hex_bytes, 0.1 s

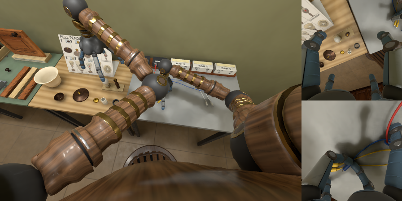R 82 794 489, 0 100 -3, 100 0 4, 0, tips 0 -9 162, 137 0 165, 0 10 162, -129 0 170. L -276 512 515, 0 100 0, 98 0 18, 195, tips 0 110 179, 110 0 179, 0 -110 179, -110 0 179. Base. Camera 798, 0 88 47, 100 0 0

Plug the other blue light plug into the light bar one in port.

7FB7FC7E0800800800FF680080D8007ED80080F800800800824800813800800800800800800000800800800800800800800800800800800800800800800
